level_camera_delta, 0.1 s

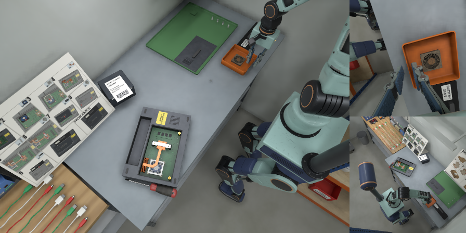R 368 827 706, 0 100 -1, -80 1 61, 23. Base. Camera 884, 0 89 45, 100 0 0

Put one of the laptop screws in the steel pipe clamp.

R500515500 B500500500
